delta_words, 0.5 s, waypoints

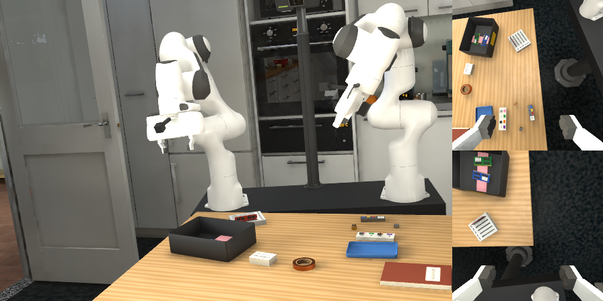R -193 338 1754, 2 98 -22, -91 11 40, 80. L 309 280 1604, -49 86 14, 41 8 91, 80. Camera 1440, -2 20 98, 99 10 0

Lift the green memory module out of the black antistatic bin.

R right 19 down 33 near 73 tipnear 3 cw 45 tipright 8 L right 0
